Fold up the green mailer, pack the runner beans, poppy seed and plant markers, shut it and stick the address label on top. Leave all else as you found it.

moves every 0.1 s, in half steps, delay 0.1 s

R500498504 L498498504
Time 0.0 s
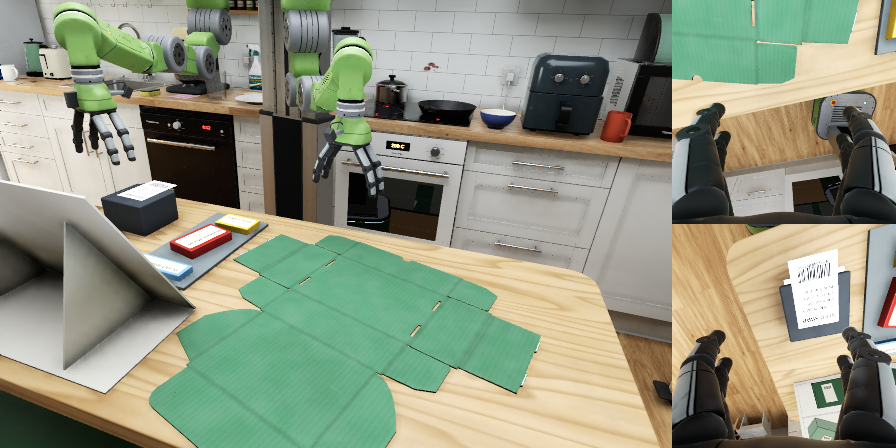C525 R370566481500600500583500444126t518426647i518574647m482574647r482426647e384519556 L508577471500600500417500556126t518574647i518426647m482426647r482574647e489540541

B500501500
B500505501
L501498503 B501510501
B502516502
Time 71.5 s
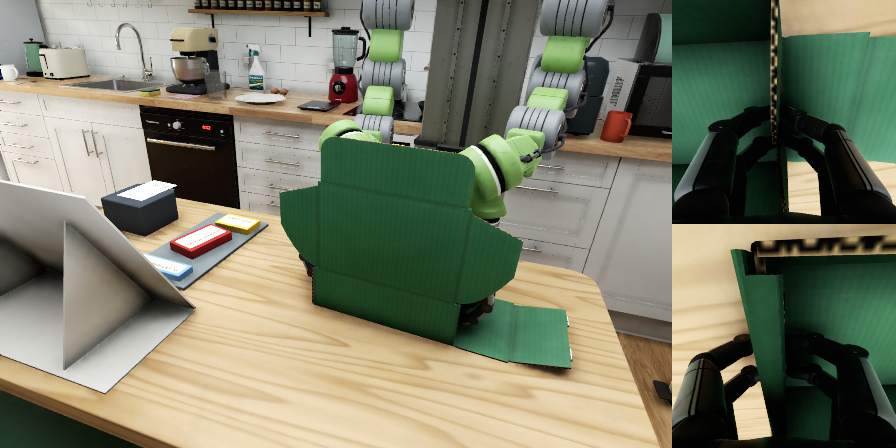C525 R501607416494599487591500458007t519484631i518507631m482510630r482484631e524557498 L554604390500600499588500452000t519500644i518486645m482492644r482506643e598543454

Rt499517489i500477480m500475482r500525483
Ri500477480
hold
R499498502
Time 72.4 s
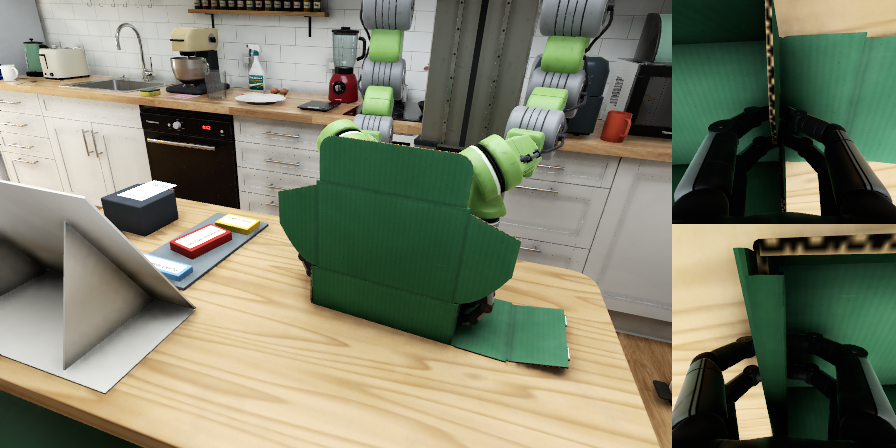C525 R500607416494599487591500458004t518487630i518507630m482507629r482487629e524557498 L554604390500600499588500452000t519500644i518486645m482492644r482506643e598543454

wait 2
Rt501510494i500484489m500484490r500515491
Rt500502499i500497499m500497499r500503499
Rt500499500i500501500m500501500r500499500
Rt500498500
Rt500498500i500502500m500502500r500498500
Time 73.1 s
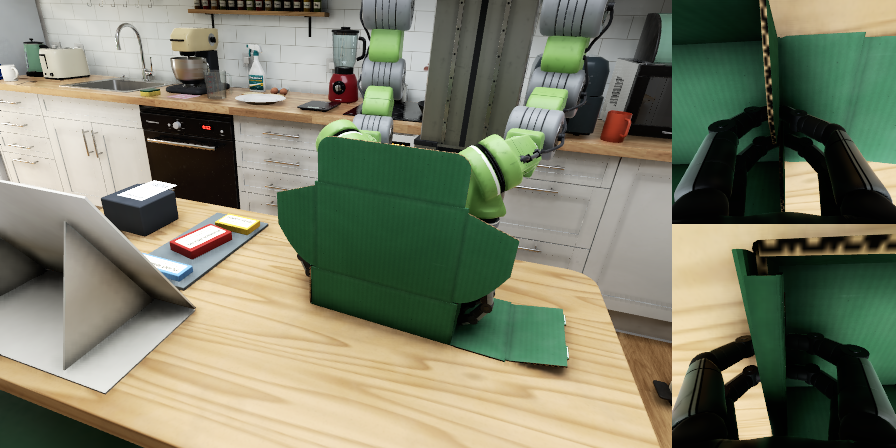C525 R500607416494599487591500458007t518486630i518508631m482508630r482485630e523557498 L554604390500600499588500452000t519500644i518486645m482492644r482506643e598543454

Rt500498500i500502500m500502500r500498500
Rt500494500i500511499m500511500r500493500
Rt500495500i500513499m500513500
Rt500498500i500509499m500509500r500497500
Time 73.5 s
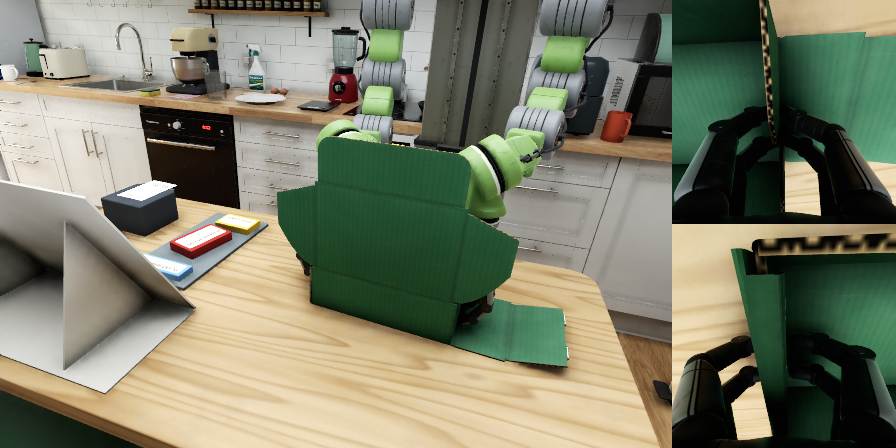C525 R500607416494599487591500458018t518481630i518515630m482515630r482481630e523557498 L554604390500600499588500452000t519500644i518486645m482492644r482506643e598543454

Ri500503500m500503500
Rm500500501
Rr500501501
R499492502495500502500
R499480502484504513500
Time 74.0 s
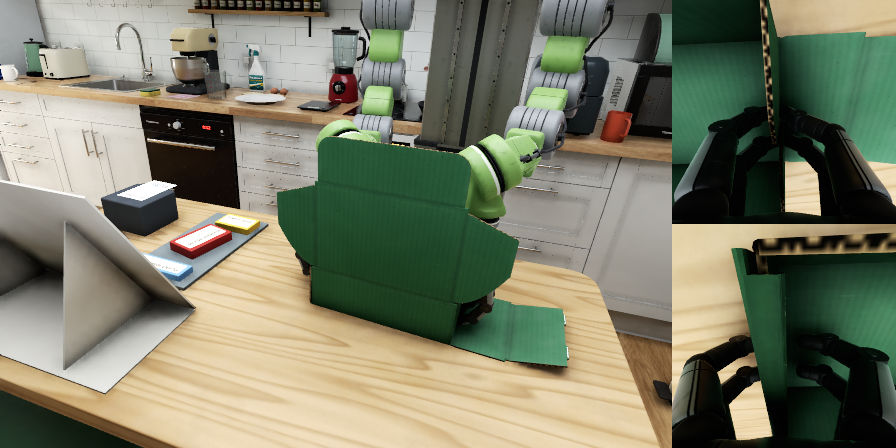C525 R500607416494599487591500458024t518480630i518520630m482521631r482480631e523557498 L554604390500600499588500452000t519500644i518486645m482492644r482506643e598543454

R499470502472506519500
R499468502470506520500
R497468501470506520500
R497470501468504519500
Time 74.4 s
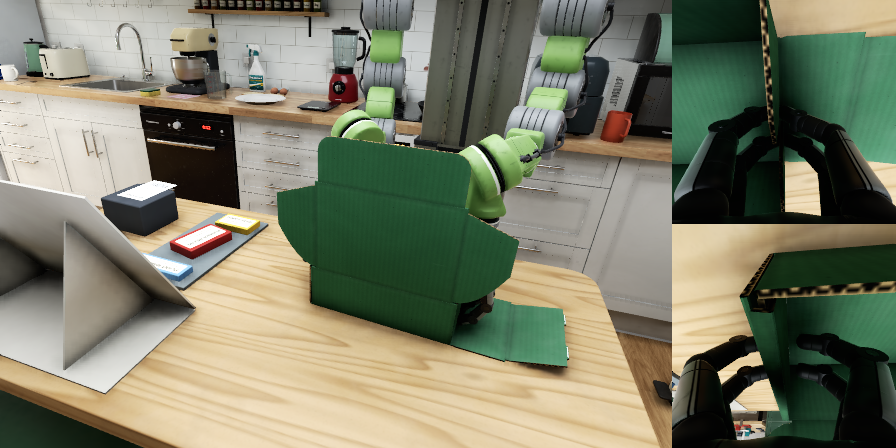C525 R499601416480593469589503454024t518480630i518520630m482521631r482480631e527561507 L554604390500600499588500452000t519500644i518486645m482492644r482506643e598543454

R500472504467504516500
R502472505465504515500
R500472504463504515500
R502476505464504513500
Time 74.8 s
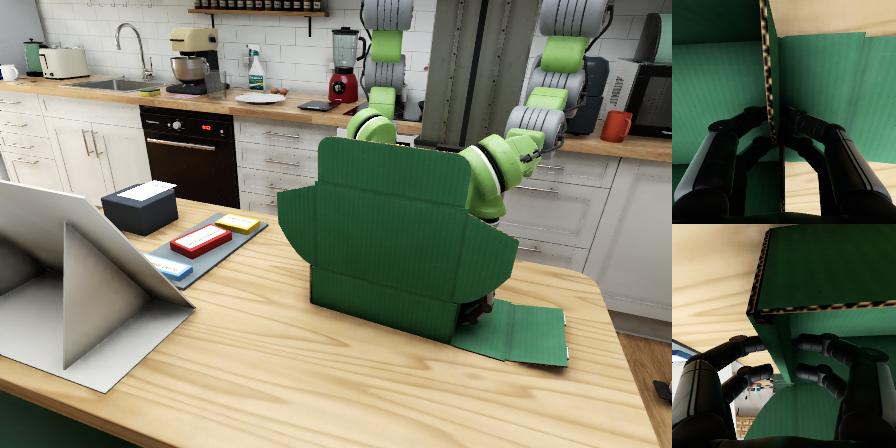C525 R498594416468579447587502451024t518480630i518520630m482521631r482480631e530564520 L554604390500600499588500452000t519500644i518486645m482492644r482506643e598543454

R502480505469504511500
R501488503
R499496502495500502500
hold
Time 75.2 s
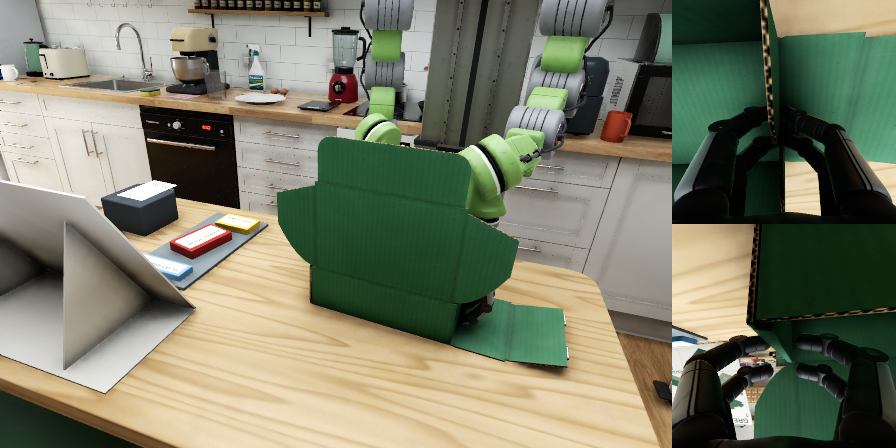C525 R498590416463567436586499449024t518480630i518520630m482521631r482480631e532566530 L554604390500600499588500452000t519500644i518486645m482492644r482506643e598543454

hold
R502500501
hold
R502500501
R502500501
R502500501
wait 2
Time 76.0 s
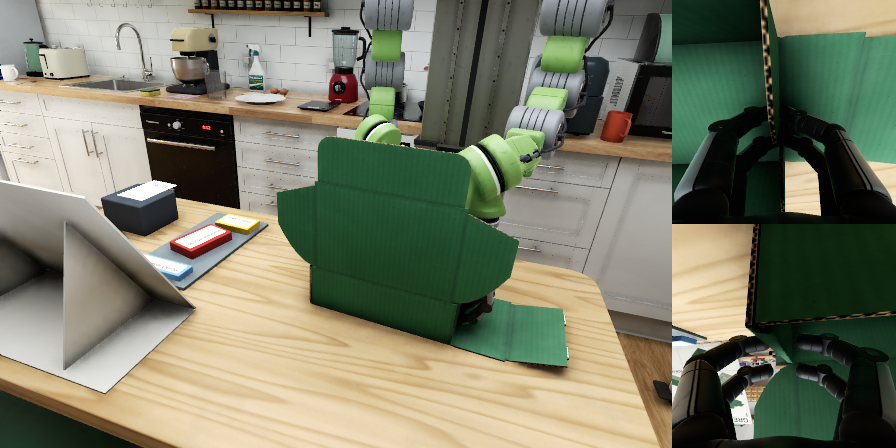C525 R498591416462567436586499449024t518480630i518520630m482521631r482480631e532566531 L554604390500600499588500452000t519500644i518486645m482492644r482506643e598543454

R501498503t500504501i500496501m500495500r500505500
hold
R501498503t500504500i500495500m500495500r500505500
Rt500503500i500494500m500495500r500505500
Rt500503500i500495500m500495500r500505500
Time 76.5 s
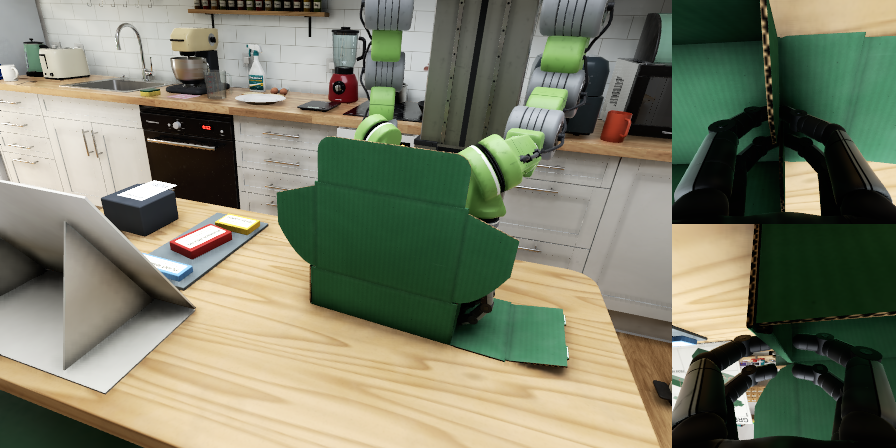C525 R498590416462567436586499449015t518485631i518516631m482515631r482485631e532566531 L554604390500600499588500452000t519500644i518486645m482492644r482506643e598543454

Rt500503500i500495500m500495500r500505500
Rt500504500i500494500m500495500r500506500
Rt500504500i500494500m500495500r500506500
Rt500499499i500500499m500494499r500505499
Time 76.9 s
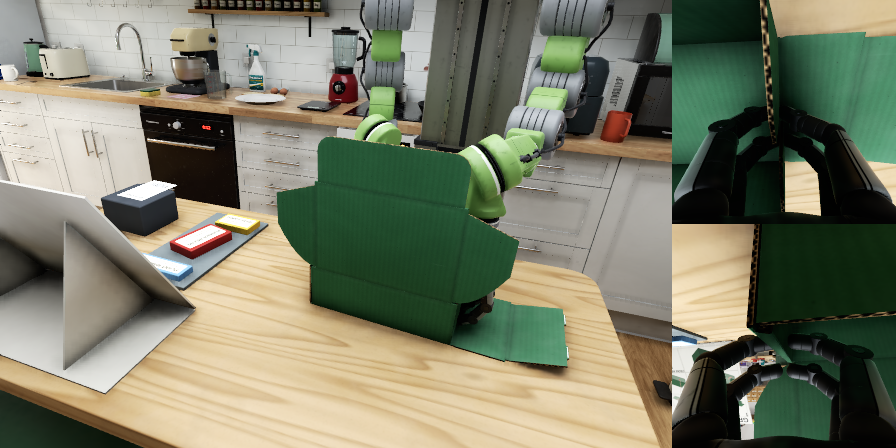C525 R498590416462567436586499449007t518488631i518511632m482509631r482492631e532566531 L554604390500600499588500452000t519500644i518486645m482492644r482506643e598543454

R502502501t500503497i500494496m500495497r500505497
R502512501t500510493i500484489m500487490r500513490
R501520503t500516489i500476483m500479483r500521483
R500528504t500517488i500475481m500478481r500523481
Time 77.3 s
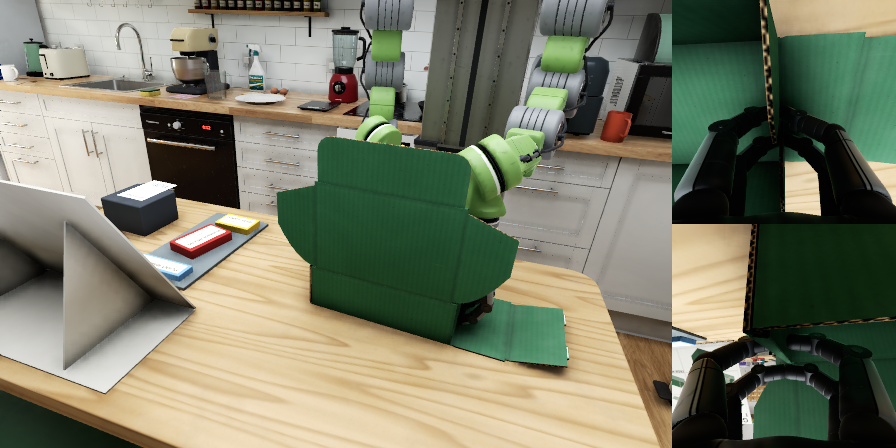C525 R498591416462566435586499449005t518488630i518510630m482506629r482495630e532566531 L554604390500600499588500452000t519500644i518486645m482492644r482506643e598543454

R500536504i500474482m500478483
R500542504i500474482r500522483
R500546504t501517490
hold
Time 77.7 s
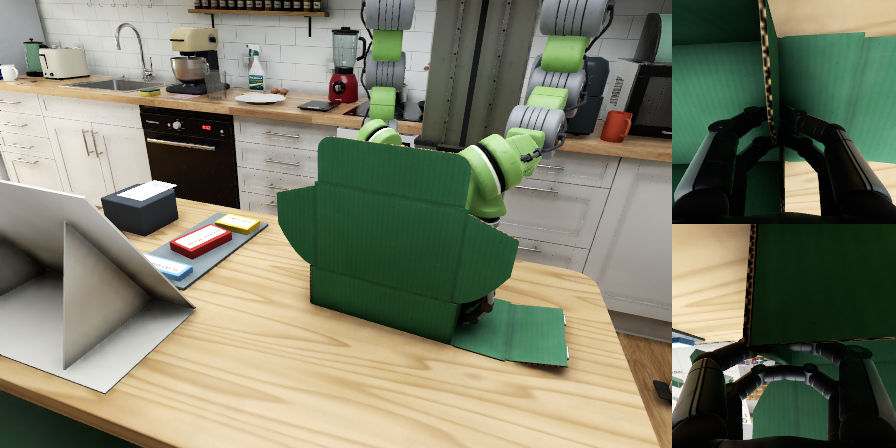C525 R498592416462565434586499449005t517489629i518510629m482506628r482495629e532566531 L554604390499600499588500452000t518500644i518486645m482492644r482506643e598543453

hold
hold
hold
R499542506t500516490i500476485m500480486r500520485
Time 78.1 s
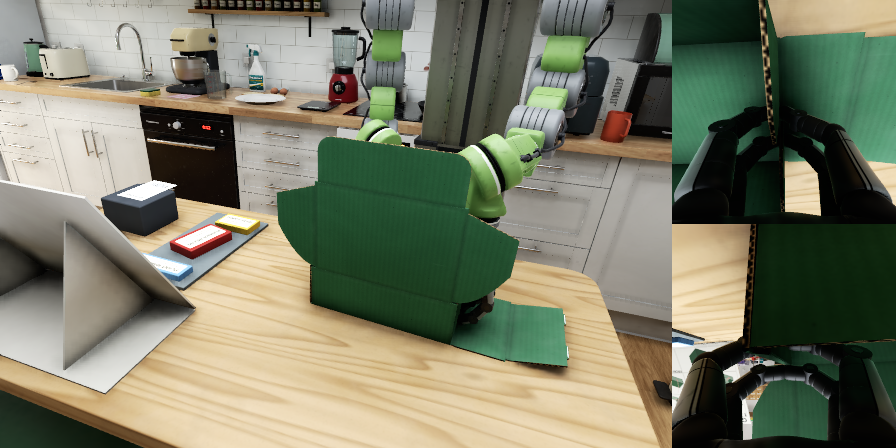C525 R498592416462565434586499450005t518489629i518510629m482505628r482495629e532566531 L554604390499600499588500452000t518500644i518486645m482492644r482506643e598543453

Rt500512493i500481489m500485490r500515490
R499544506t500510495i500485492m500489493r500512493
Rt500508497i500487495m500491496r500509495
Rt500507497i500489496m500493497r500507496
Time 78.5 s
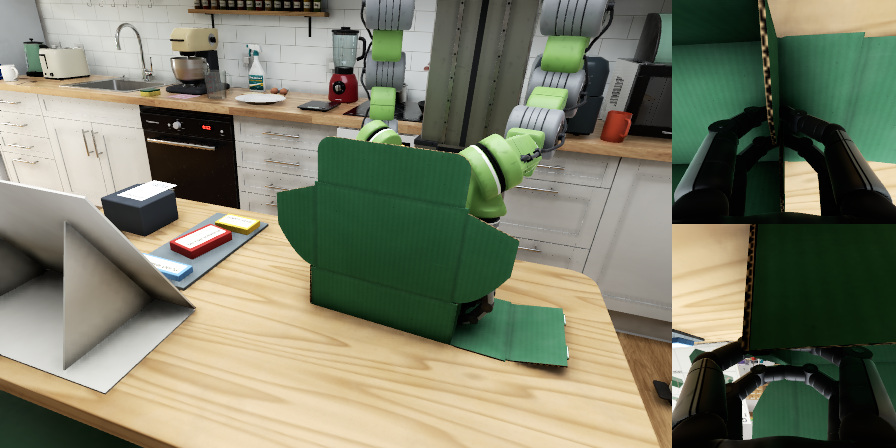C525 R498592415462565434586499450005t518488629i518510629m482506628r482495628e532566531 L554604390499600499588500452000t518500644i518486645m482492644r482506643e598543453

Rt500506498i500491497m500495498r500506498
R499532506t500505499i500492498m500496499r500505499
R499522506i500493498r500504499
R499512506t500504499m500497500r500503499
R500504504i500494498
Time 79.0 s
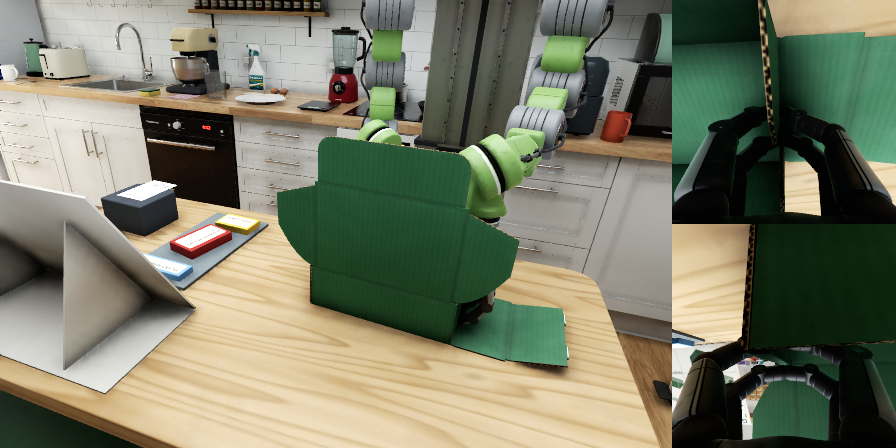C525 R498592416462566435586499449006t518488630i518509630m482506628r482495628e532566531 L554604390500600499588500452000t518500644i518486645m482492644r482506643e598543453

R500502504r500503499
Rr500503499
Rm500497499
Rr500503499
Rt500503499i500495498m500498499r500502499 Lt500512501i500499499m500499499r500489485
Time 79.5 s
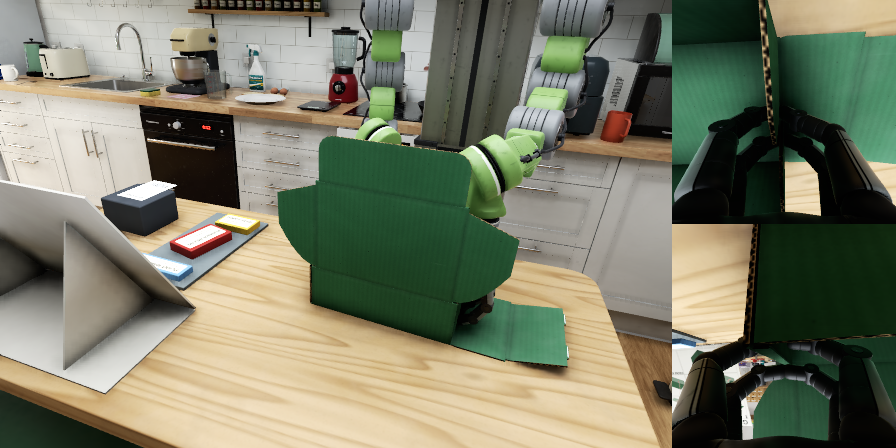C525 R498592416463566435586499449006t518488631i518510631m482507629r482495629e532566531 L554604390500600499588500452000t519500644i518486645m482492644r482506643e598543454

R501498503t500501500i500498500m500499500r500501500 L500498500t500528501i500495498m500488500r500479474
R501494503t500499500i500501500m500501500r500499500 L500494500t500514498i500509493m500505494r500472467
R499492502m500501500r500499500 Lt500499495i500516490m500517490r500475473
Rt500498499i500502499m500502499r500498499 L500490504t500490493i500515488m500523485r500481481
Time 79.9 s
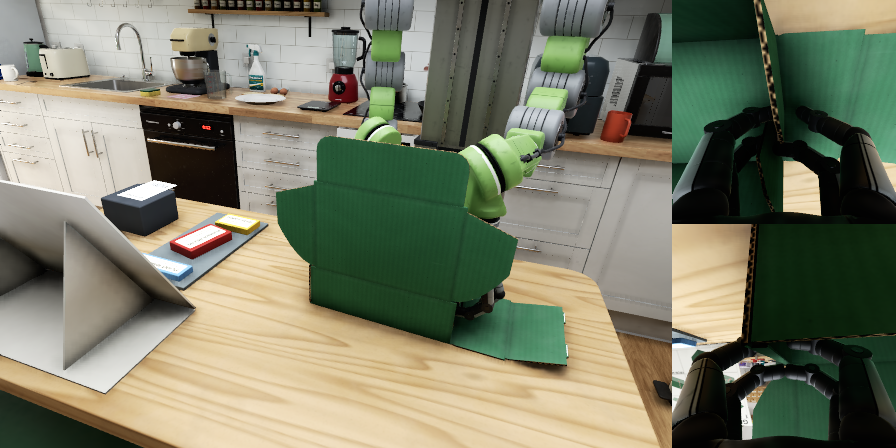C525 R498591416462567436586499449008t518486632i518510631m482508630r482493630e532566531 L554604390500600499588500452012t519518643i518490641m482479644r482494627e598543454

R502494501t500498499i500503500m500502500r500498500 L500460509500496500500t500519498i500475492m500486486r500538503
R504494502t500495499i500506500m500507500r500493500 L502426510501492498500t500520489i500471494m500484483r500549500
R502494501t500493499i500508500m500510501r500488501 L518416503501492498500t500517490i500473496m500484485r500548501
R499496502503500499500t500496500m500509501 L536428492502494501500t500503493i500489498m500495497r500516500
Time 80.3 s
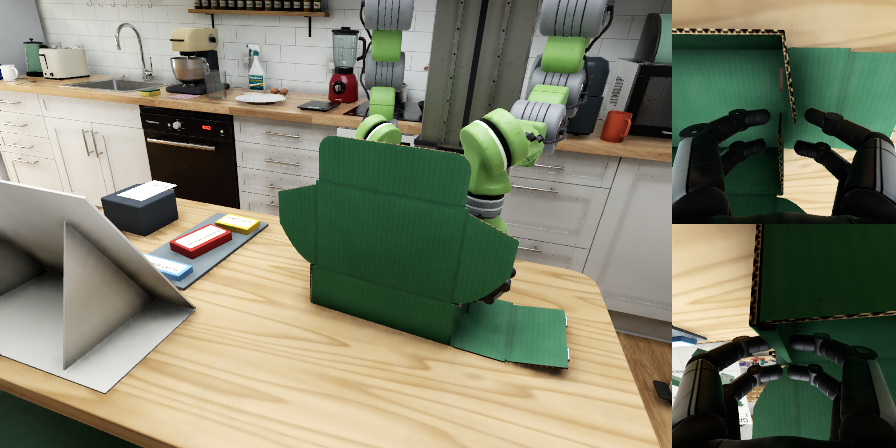C525 R498590416463567436586499449017t518482631i518515631m482512630r482489630e532566531 L554593391500600500590500456040t519531634i518474631m482469629r482529629e599540454

R500500500514496493500 L559462480505496504500t500499499i500497500m500502503r500497502
R501504498524490489500t500501500 L576498470507498509500i500501501r500491502
R502504496532488486500 L582524468507500514500
R502504496533488484500m500501500 L581538470508500517500m500501501
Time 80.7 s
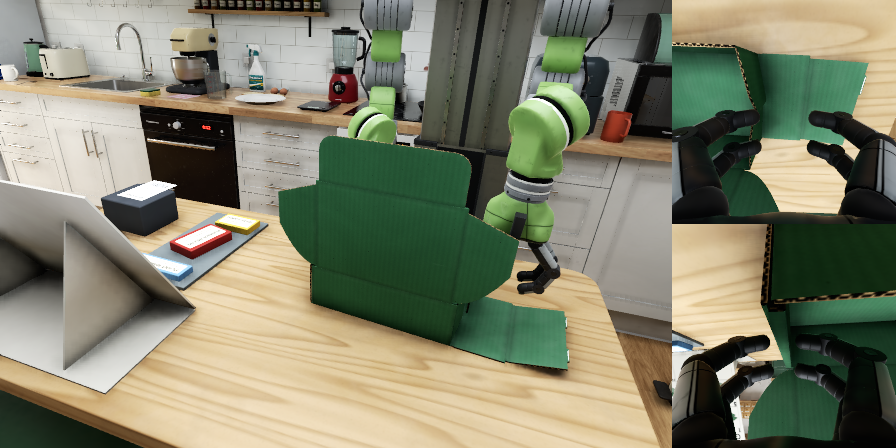C525 R498591416470576443588500453024t518479631i518520631m482519631r482480631e531565526 L568588386494600503591507458047t519531630i518468630m482468630r482533630e604537453

R501512498533492484500 L578544471508500517500
R500522500533494484500 L571548472506500516500
R499530502533498484500 L554560476505500513500e525514478
R501536503535500485500 L537568479502500510500e516514479
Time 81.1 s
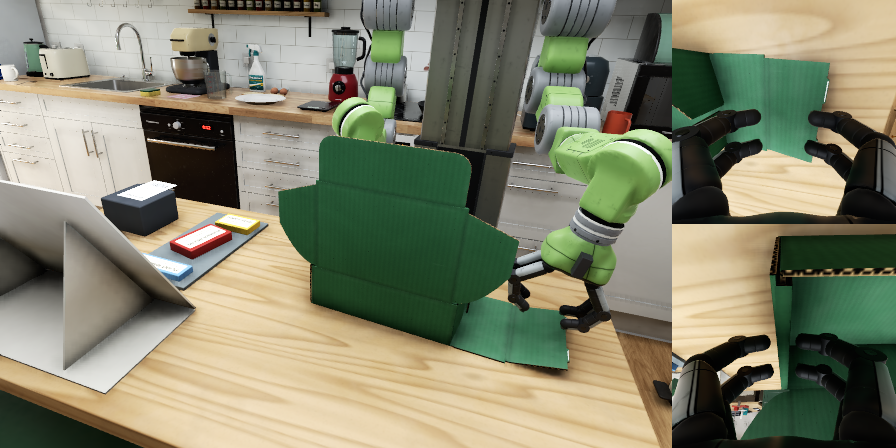C525 R499595416483591463591500458024t518479630i518520631m482520631r482480631e528562513 L583598379481598509589521459046t519531631i518469631m482469630r482531630e611541449

R501538503535500485500 L520544489500500504500
R499540502535500485500 L505514498
R498540504535500485500
R498536504532500488500 L498498504
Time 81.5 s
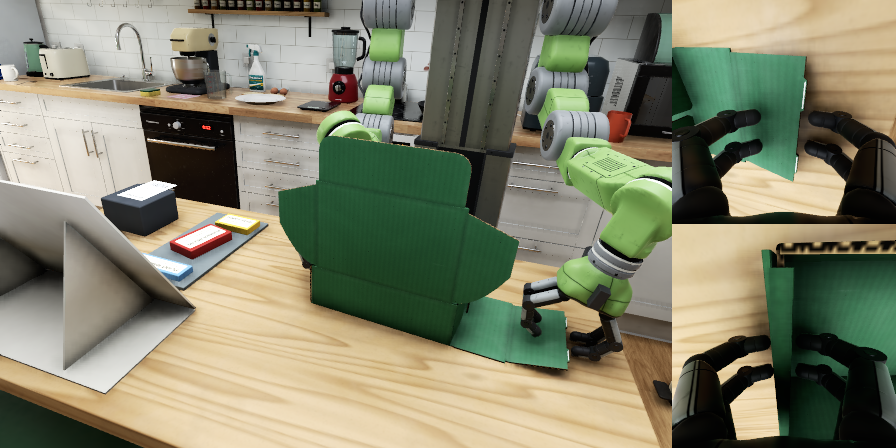C525 R499605416495599488591500458024t518479630i518520631m482520631r482480631e524557499 L587606377478597511588525459046t519531631i518469631m482469630r482531630e614542446

R498520504518500493500
R501504503
hold
hold
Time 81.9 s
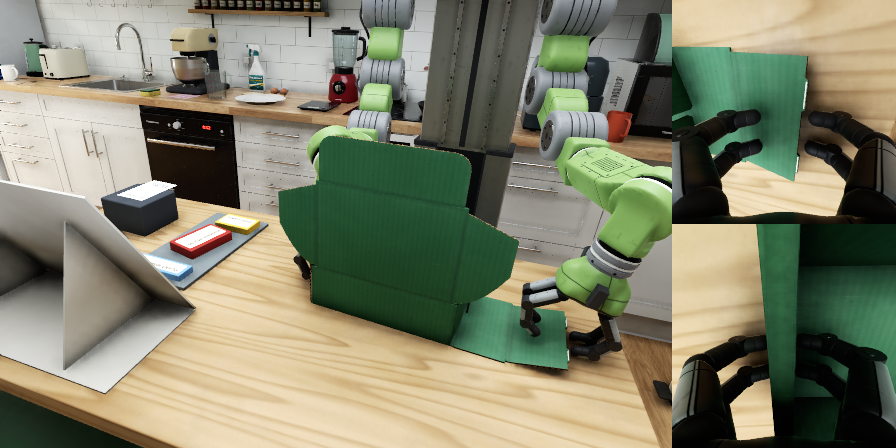C525 R499609417500600500591500458024t518479630i518520631m482520631r482480631e521553491 L587606377478597510588524459046t519531631i518469631m482469630r482531630e614543447

hold
hold
R497500501 L499498502
L499496502
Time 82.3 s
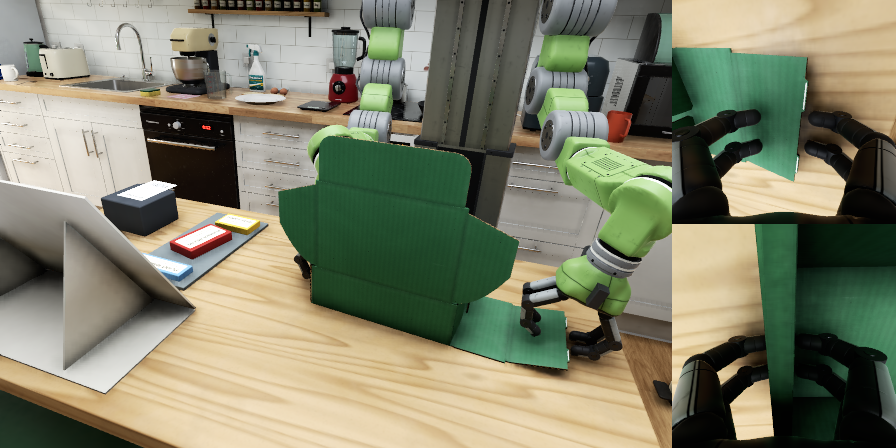C525 R499609417500600500591500458024t518479630i518520631m482520631r482480631e521553491 L587606377478597510588524459046t519531631i518469631m482469630r482531630e614543447

R498498504
L501498503
hold
hold
R501500498t500505500i500495500m500495500r500505500
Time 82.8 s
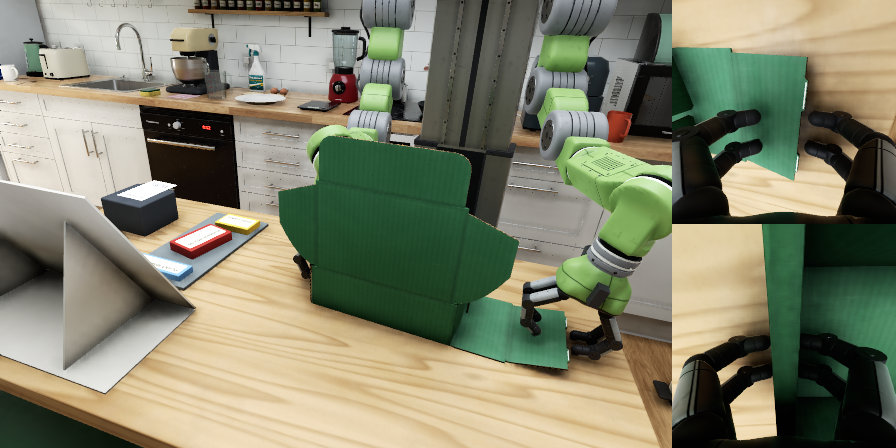C525 R499609417500600500591500458024t518479630i518520631m482520631r482480631e521553492 L587606377478597510588524459046t519531631i518469631m482469630r482531630e614543447

R500498496
R502498496t500505500i500495500m500495500r500505500 L501504498501500503500
Rt500503500i500495500m500495500r500505500 L500510496
Rt500503500i500495500m500495500r500505500 L491506500502500505500
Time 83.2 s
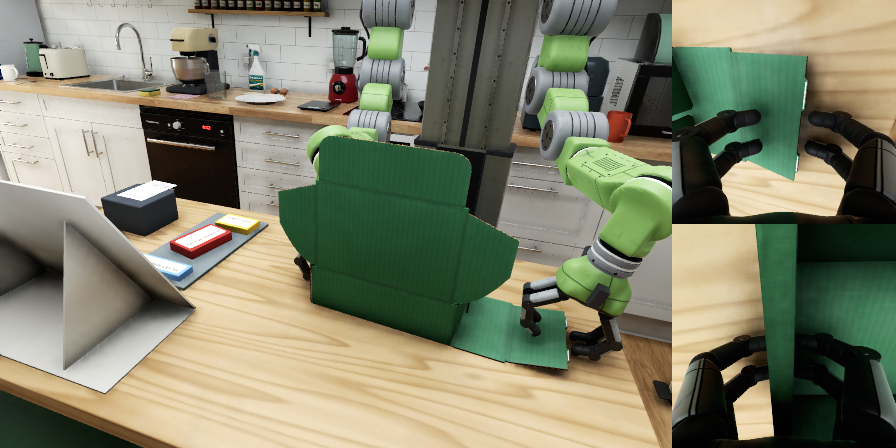C525 R499609416499600500591500458015t518484630i518515631m482516631r482485631e521553491 L587606376477597511588525459046t519531631i518469631m482469630r482531630e614543446

Rt500503500i500495500m500495500r500505500 L480500511503500508500
Rt500503500i500499500m500495500r500499500 L465496520503500508500
Rt500504500m500500499r500499499 L455492524502500505500
Rt500502498i500494497m500495497r500506497 L461472520
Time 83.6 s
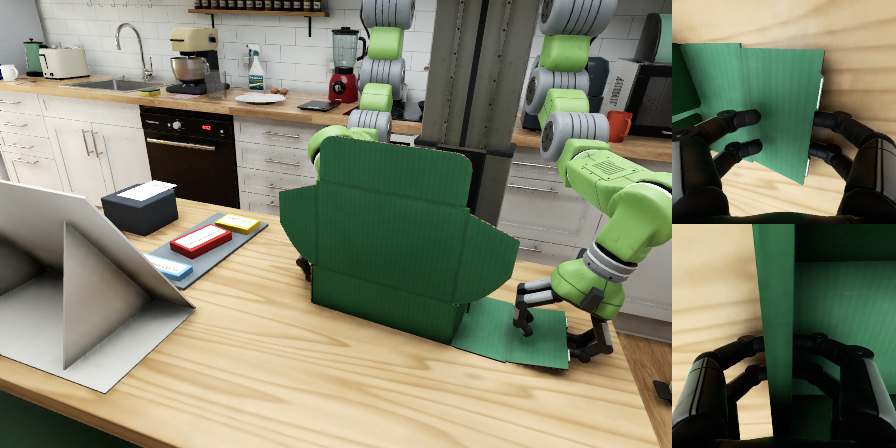C525 R499609416499600500591500458007t518488631i518511631m482511631r482488631e521553491 L582607378473595513587530460046t519531630i518469631m482469630r482531630e613543446

Rt500508494i500484490m500485491r500517491 L472448514
Rt500513490i500476483m500477484r500524484 L474442515
Rt500515489i500475481m500476482r500526481 L469444515
Rt501515489 L467446516499500497500
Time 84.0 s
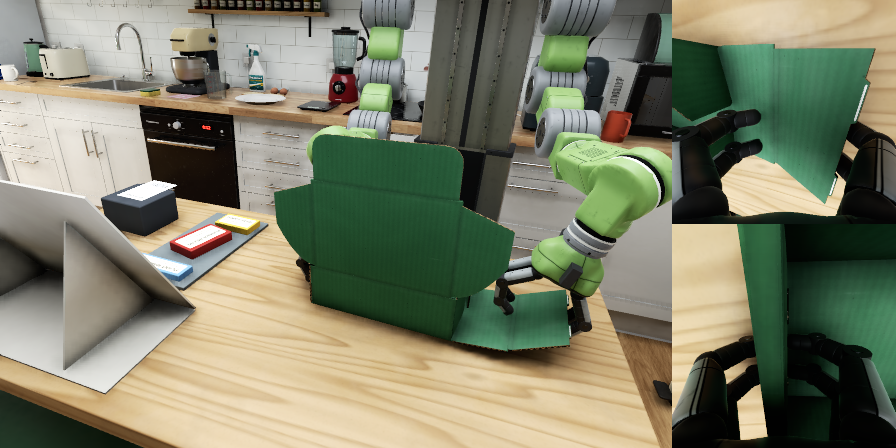C525 R499609416500600500591500458004t518489630i518509630m482509630r482489630e521553491 L575598381472595513586531460046t519531631i518469631m482469630r482531630e611542449

R499498502500500500500 L463448519
L458456521t500499500r500499500
L453464523501502498500
L449468526
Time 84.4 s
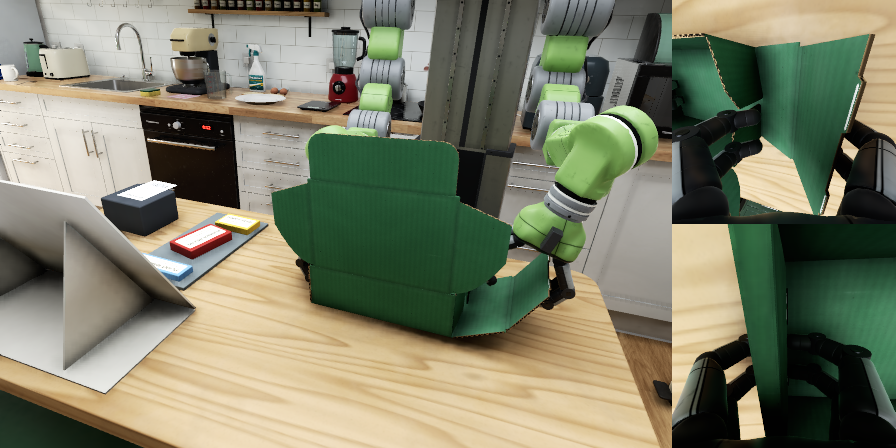C525 R499609416500600500591500458004t519489630i518509630m482509630r482489630e521553491 L567587385473596512587529460047t519532631i518469631m482469630r482532631e609539450

L449470526499500497500r500498500
Re499500497 L447478527e479488504
R501498503 L445488526t500499500
L445494526499500497500
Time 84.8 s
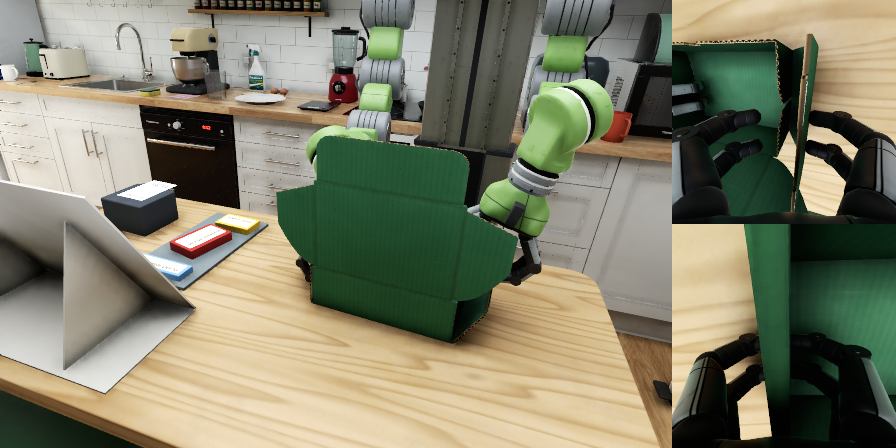C525 R499609416500600500591500458004t519489630i518509630m482509630r482489630e521553491 L556581390476596511587527459046t519531631i518469631m482469630r482531631e604536452

L444498528
L442512529498500495500
L442530529496500489500r500501500
L455546524490500483500
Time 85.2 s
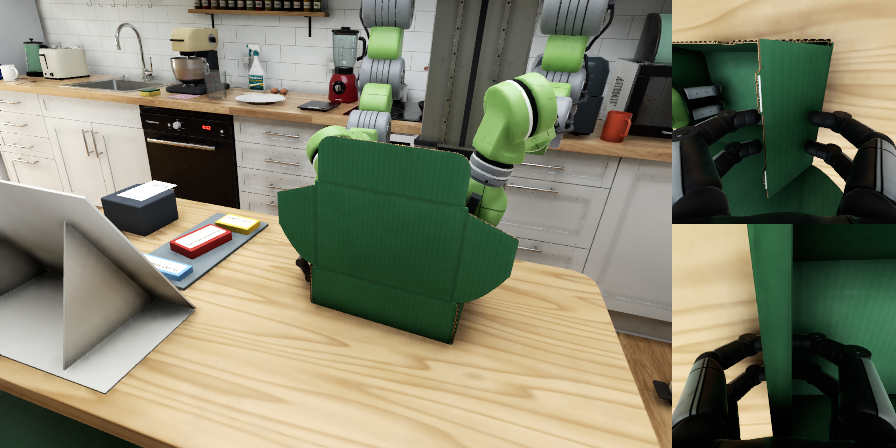C525 R499609416500600500591500458004t519489630i518509630m482509630r482489630e521553491 L544582396479597510588524459046t519532631i518469631m482469630r482531631e599537452

L478550515488500477500r500499500
L518506495
L555454478501500503500
L577436468502500510500
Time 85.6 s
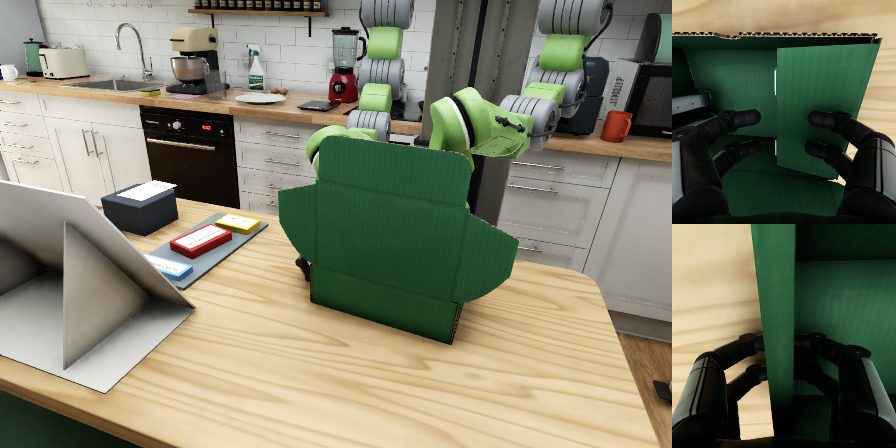C525 R499609416500600499591500458004t519489630i518509630m482509630r482489630e521553491 L539588398492600504590509458045t519530630i518469631m482469630r482531630e594537454

L588440464503500508500r500500501
L594456460504500506500
Re500500496 L595470456504500506500e537472481
Re499502497 L597486457504500506500e537478479
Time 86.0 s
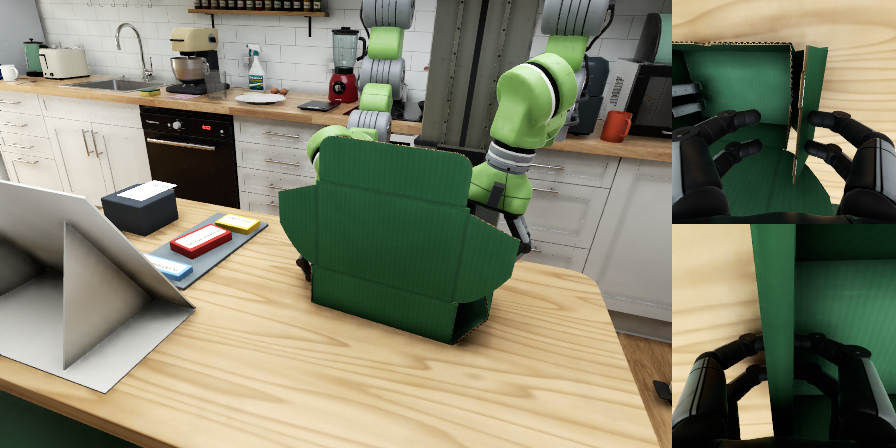C525 R499609416500600500591500458004t519489630i518509630m482509630r482489630e521553491 L557576390485599506590516458045t519531631i518469631m482469630r482531631e602533452

Re499502497 L599500458505500509500e538488477
L598516460505500509500
L588524462503500508500
L553518479502500505500
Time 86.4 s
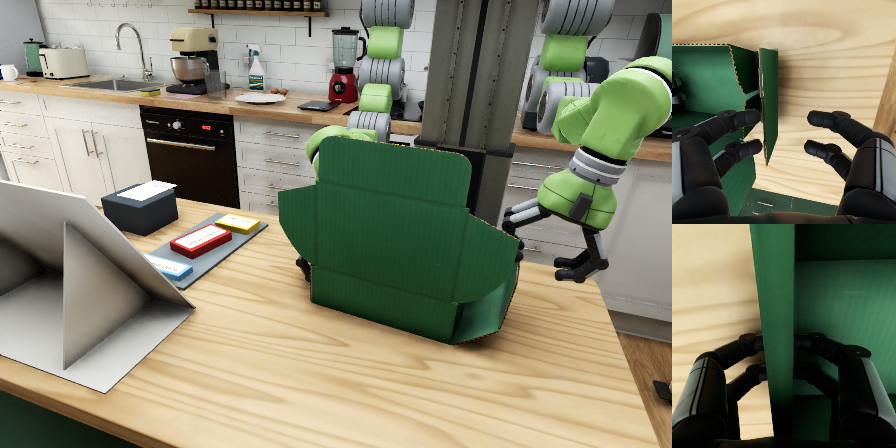C525 R499609416500600500591500458004t519489630i518509630m482509630r482489630e521554491 L578576380479597510588523459045t519530631i518469631m482469630r482531631e610530447

L518506495
hold
hold
hold
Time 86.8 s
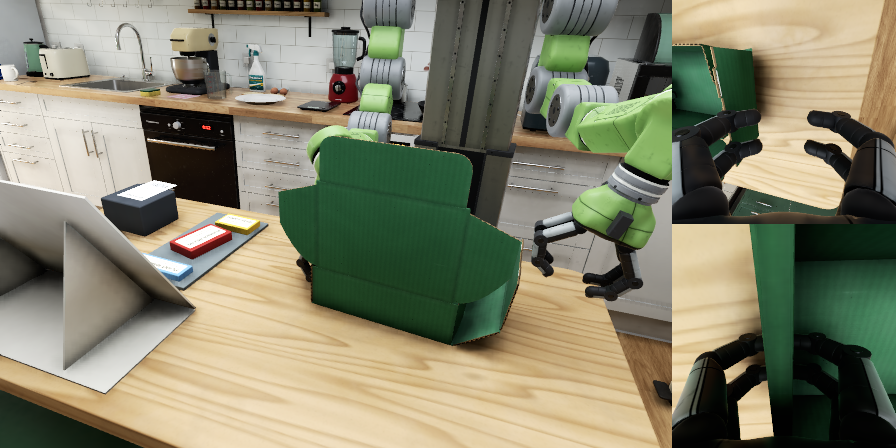C525 R499609416500600500591500458004t519489630i518509630m482509630r482489630e521554491 L584579377476596512587526459045t519530631i518469631m482469630r482531631e613530445

hold
L486540511504500511500
L470578520510500522500
Rt499515489i501476481m501476481r501526480 L456568527517500527500
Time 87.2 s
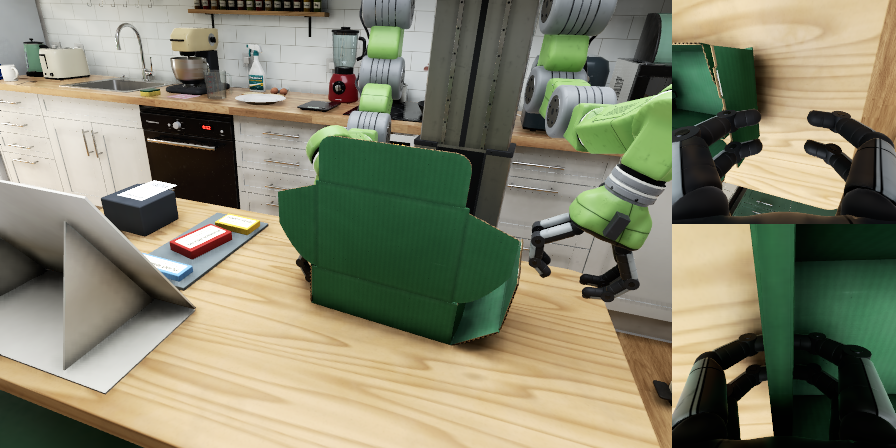C525 R499609416500600500591500458004t519489630i518509630m482509630r482489630e521554491 L583582378474596513587529459045t519530631i518469631m482469630r482531631e613533445

Ri501476481m501476481r501526480 L443536530520500528500
Ri501476481m501476481r501526480 L437514536522498529500
Ri501476481m501476481r501526480e500498496 L434500537520498528500e493530495
Ri501476481m501476481r501526480e499496497 L424498539e483554508
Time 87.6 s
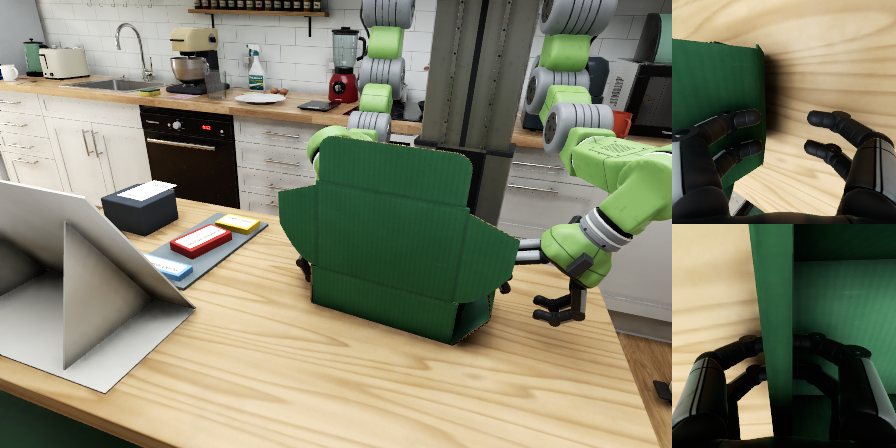C525 R499609416500600500591500458004t518489630i518509630m482509630r482489630e521554491 L571592384455585526579552466045t519530631i518469631m482469630r482531631e613539444

Ri501476481m501476481r501526480 L418504543501500503500
Ri501476481m501476481r501526480 L435508535492500488500
Ri501476481m501476482r501526480 L457508523482500477500
Ri501476481m501476482r501526480 L469512517477502473500i500497502m500494505
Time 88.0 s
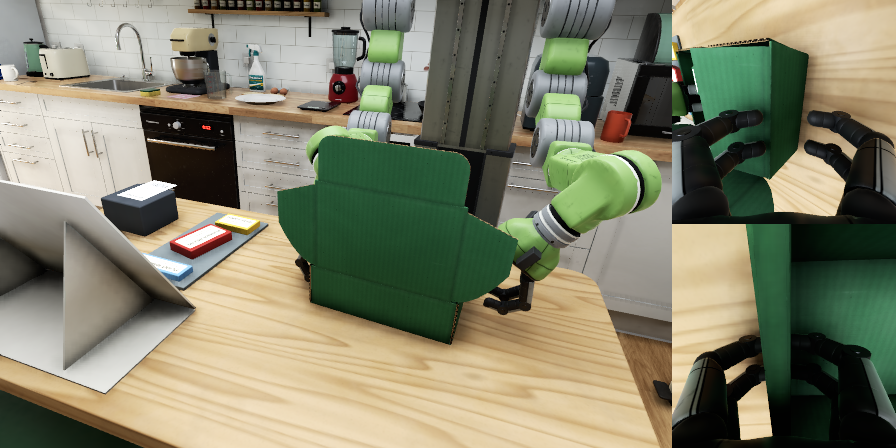C525 R499609417499600500591500458004t518489630i518509631m482509630r482489630e521554491 L556592391452583528577555467043t519530631i518471629m482475627r482531631e609547448

Ri501476481m501476482r501526480 L477514512476502470500m500495505
Ri501476482m501476482r501526480 L486512507475500472500
Ri501476482m501476482r501526480 L491512505474498474500t500501500
Ri501476482m501476482r501526480 L496512505479498478500m500501499
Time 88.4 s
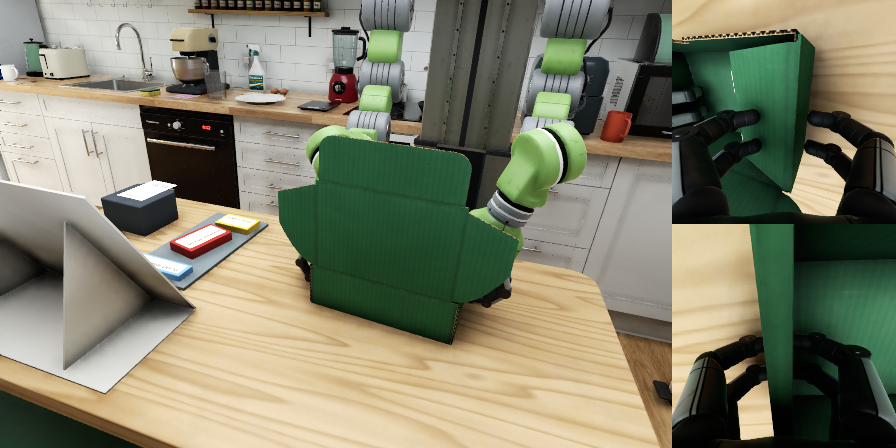C525 R499609416500600500591500458004t518489630i518509631m482509630r482489630e521554491 L550594393471595512586532459046t519530631i518468631m482467632r482531631e604548454

Ri501476481m501476482r501526480 L498510504484500482500i500501500
Ri501476481m501476482r501526480 L501512503485500485500m500502499
Ri501476482m501476482r501526480 L502510501486498487500m500501499
Ri501476482m501476482r501526480 L502506501
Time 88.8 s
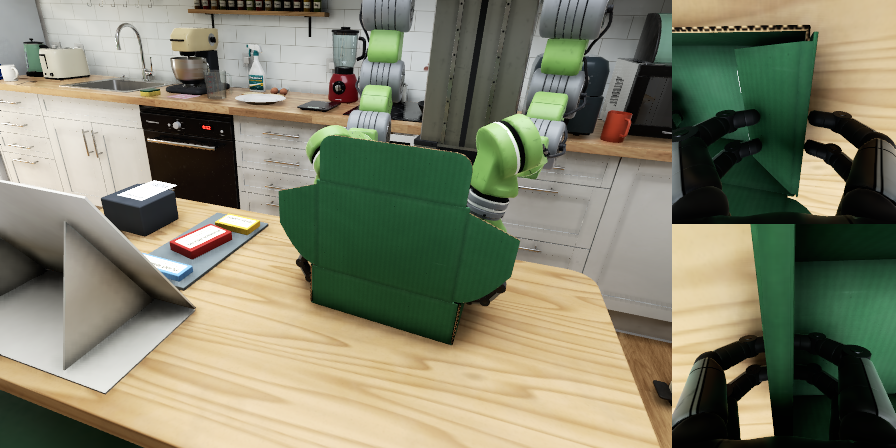C525 R499609416500600500591500458004t518489630i518509631m482509630r482489630e521553491 L550597393484599498589513457047t519531631i518468630m482468631r482531631e602549458

Rt500515490i501476482m501476482r501526480
Ri501476482m501476482r501526480 L501502503498500499500
Ri501476482m501476482r501526480
Ri501476481m501476482r501526480 Li500501501
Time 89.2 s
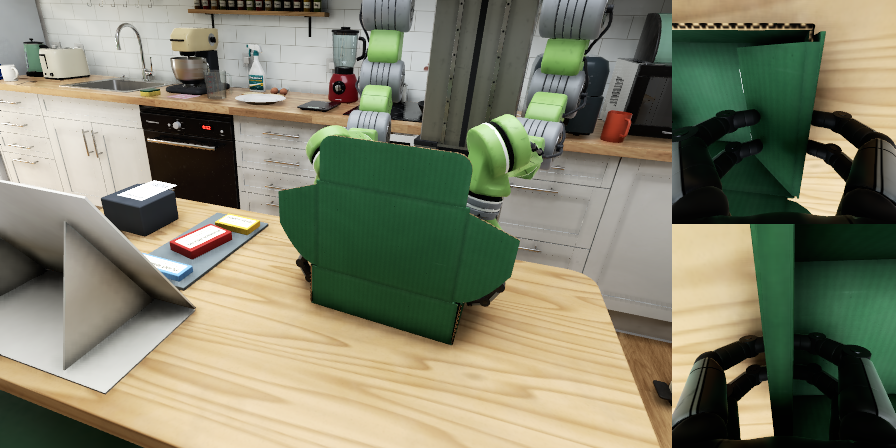C525 R499609416500600500591500458004t518490630i518509631m482509630r482489630e521553491 L550598393487599494590509457047t519531631i518469630m482469630r482531631e602550459

Ri501476481m501476482r501526480 L502502501t500498500i500500501m500503500r500497500
Ri501476481m501476482r501526480 L504512502492500492500t500493500m500508500r500491500
Ri501476482m501476482r501526480 L504524502486498487500t500492500m500510500r500493500
Ri501476482m501476482r501526480 L504530502489498491500t500495500m500505500r500495500
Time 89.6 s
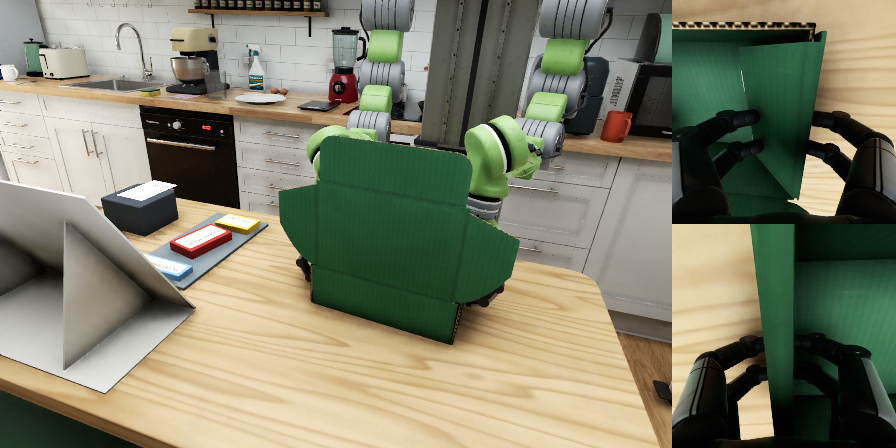C525 R499609416500600500591500458004t518490630i518509631m482510630r482489630e521553491 L550599393490599492590506457044t519529631i518468631m482472630r482528631e602550460

Ri501476481m501476482r501526480 L504530500t500500499i500504499m500503499r500495498
Ri501476481m501476482r501526480 L504524500t500494496i500516494m500512494r500485492
Ri501476481m501476482r501526480 L508518497t500487493i500525488m500522488r500477487
Ri501476482m501476482r501526480 L509512500t500486493i500523488m500523487r500477487
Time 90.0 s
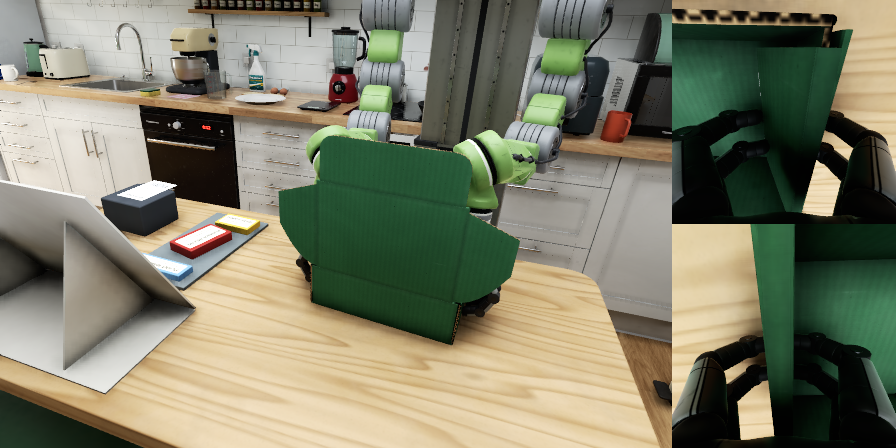C525 R499609416500600500591500458004t518490630i518509631m482510630r482489630e521553491 L551605393494599487591500458033t519523629i518474629m482478629r482521629e602552461

Ri501476481m501476482r501526479 L509510500t500491496i500517492m500520489r500480490
Ri501476481m501476482r501526479 L504506500t500495498i500510496m500514493r500483492
Ri501476481m501476482r501526479 L502502501t500495501i500505501m500510499r500485497
Ri501476481m501476482r501526479 Lt500498503i500501503m500505502r500490500
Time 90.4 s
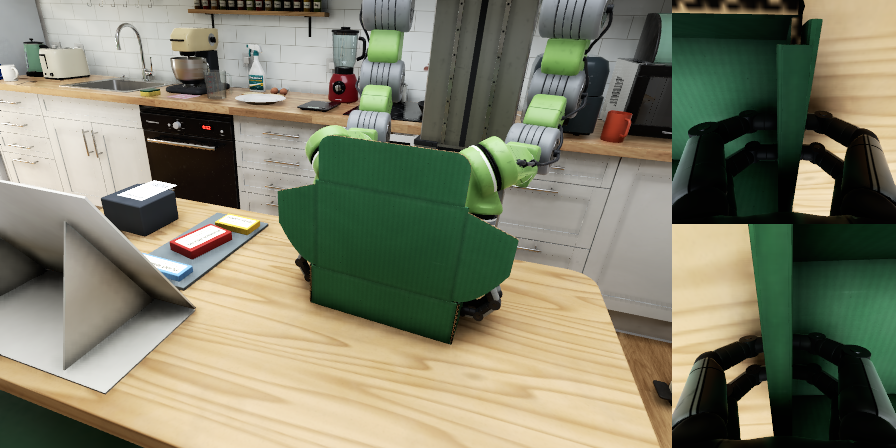C525 R499609417500600500591500458004t518489630i518509631m482509630r482489630e521553491 L553607392494599487591500458007t519513624i518490622m482490623r482513624e603553462

Ri501476481m501476482r501526479 Lt500502503i500497503m500501503r500495501
Ri501476481m501476482r501526479 Lt500504503i500496502m500499502r500498501
Ri501476481m501476482r501526479 Lt500505502i500494501m500497501r500500501
Ri501476481m501476482r501526479 Lt500502500i500495502m500499500r500499500
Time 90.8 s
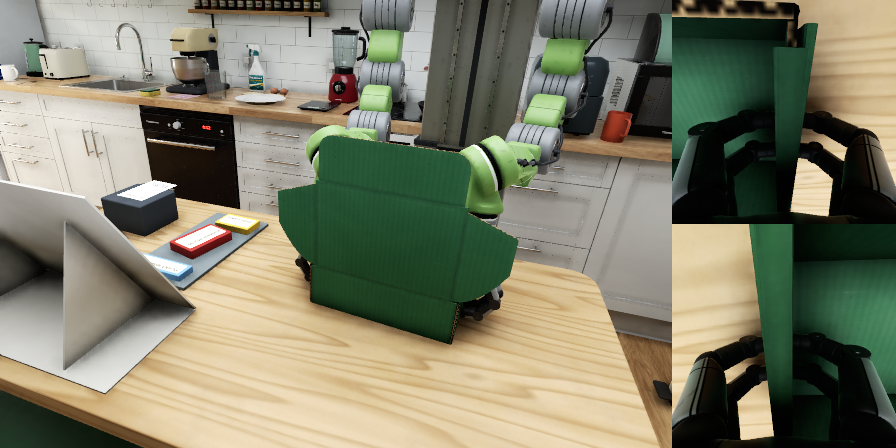C525 R499609417500600500591500458004t518489630i518509631m482509630r482489630e521553490 L553607392494599487591500458010t519514628i518487626m482489628r482511627e603553462

Ri501476481m501476482r501526479 Lt500495497i500505498m500508495r500491496
Ri501476481m501476482r501526479 Lt500488493i500515492m500517489r500482489
Ri501476481m501476482r501526479 Lt500488493i500517490m500518488r500481487
Ri501476481m501476482r501526479 Lt500492495i500511493r500481487
